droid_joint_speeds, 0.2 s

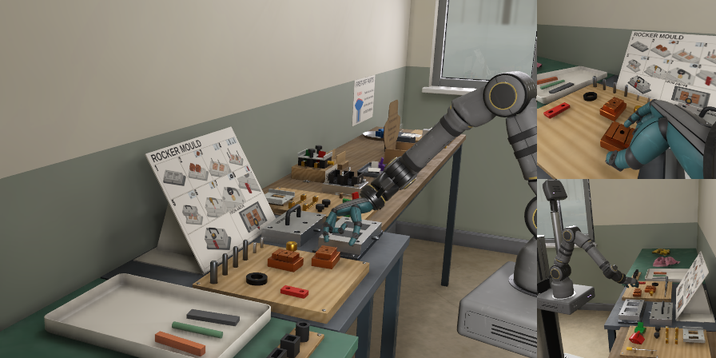R joints -2 20 -1 119 82 41 -69, 477 157 58, -18 59 -78, 96 29 0, 30, tips 13 10 104, 12 69 105, 5 37 62. Torso joints 493. Base. Camera -260 1368 557, 60 -76 -25, -78 -62 2

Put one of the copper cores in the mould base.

[0.02, 0.19, -0.06, -0.37, -0.22, 0.10, 0.25, 0.63, 0.000, 0.000, 0.000, 0.000, 0.000, 0.000, 0.000, 0.000, 0.000, 0.000, 0.000, 0.000, 0.00]
